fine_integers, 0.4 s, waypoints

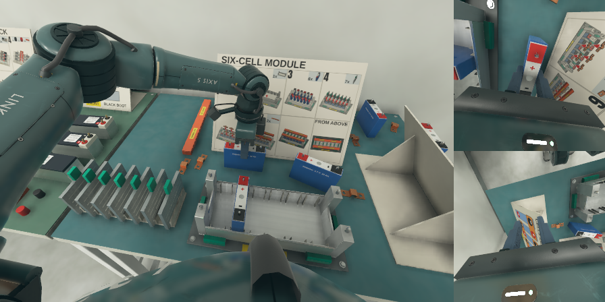R 304 -398 230, 0 0 -100, 0 100 0, 33. L 522 30 74, 0 0 -100, 100 -1 0, 27. Base. Head 10 46. Camera 109 13 492, 69 12 -72, 17 -99 0
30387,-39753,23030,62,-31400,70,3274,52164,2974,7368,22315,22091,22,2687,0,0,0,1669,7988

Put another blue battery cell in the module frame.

30394,-39756,23026,61,-31399,69,3274,52064,2918,8670,22415,21991,18,125,0,-1,-1,1669,7988
